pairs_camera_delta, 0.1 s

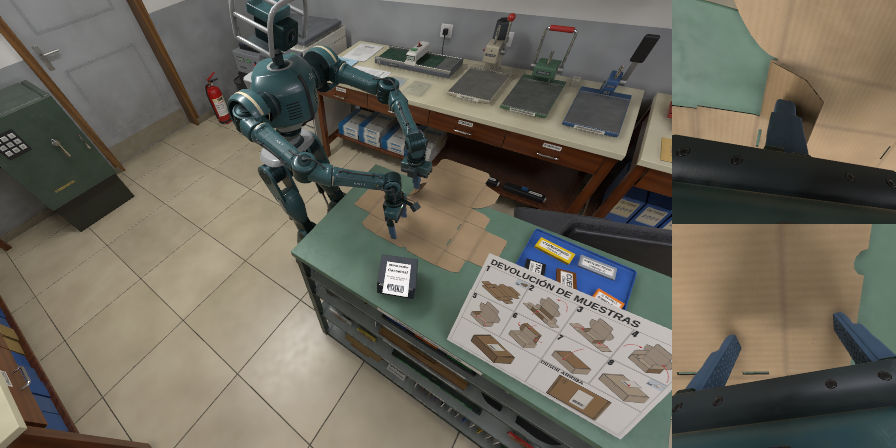R 242 4 1167, 25 68 69, -46 71 -53, 105. L 332 -160 1248, 22 64 74, 77 35 -53, 0. Base. Camera 1786, -10 -64 -76

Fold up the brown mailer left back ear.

R: position x=+0 y=+4 z=+7 rotation rx=-0.3 ry=-0.7 rz=+0.1 grip=+1 | L: position x=+14 y=+19 z=+9 rotation rx=-0.5 ry=+0.5 rz=-0.3 grip=+1
